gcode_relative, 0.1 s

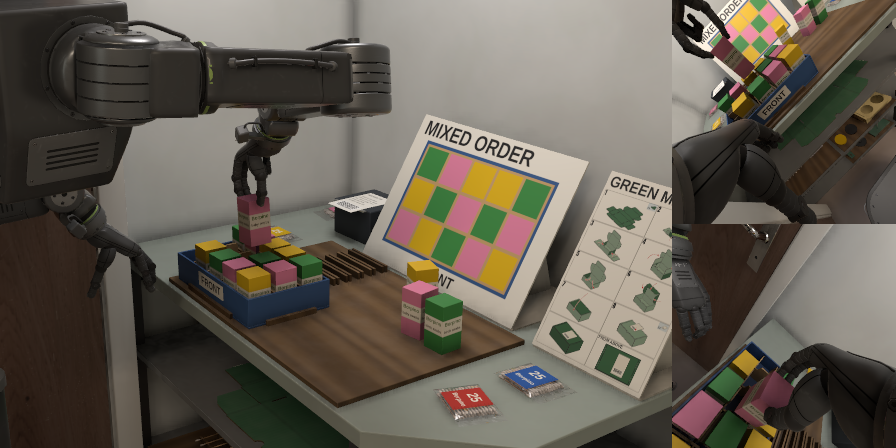R 458 85 188, -1 -5 -100, 10 99 -5, 37, tips 12 14 104, 20 64 105, 6 64 105, -8 34 50, -18 34 45. L 240 157 53, -8 0 -100, -98 21 8, 81, tips 13 10 103, 18 -89 104, 3 -90 105, -11 -90 102, -24 -88 86. Base. Camera -448 -1187 678, 62 72 -33, 76 -65 0

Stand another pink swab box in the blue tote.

T1 G91 G1 X0.0 Y0.0 Z0.0 A0.0 B0.0 C0.0 S22.7
